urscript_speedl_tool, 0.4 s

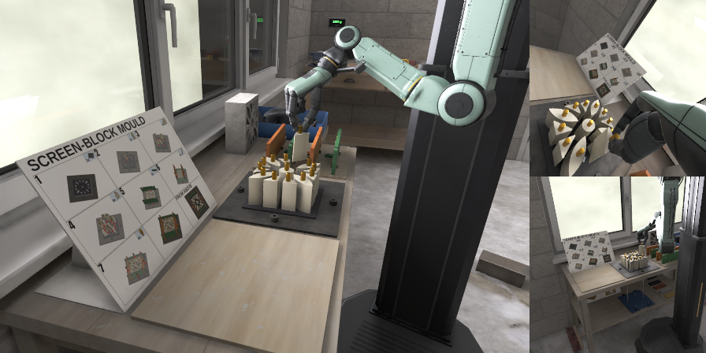R 107 263 979, -6 100 -1, -96 -6 -27, 0, tips 19 43 148, 22 69 150, 8 54 76, -13 51 67. Base. Camera 466, 1 40 92, 100 -2 0

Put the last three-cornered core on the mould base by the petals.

speedl(in_tool([0.001, -0.005, 0.049, 0.02, 0.01, 0.04]), a=5)
rq_move(255)
set_thumb([0.000, 0.000, 0.000])
set_index([0.000, 0.000, 0.000])
set_middle([0.000, 0.000, 0.000])
set_ring([0.000, 0.000, 0.000])
set_base([0.000, 0.000, 0.000])
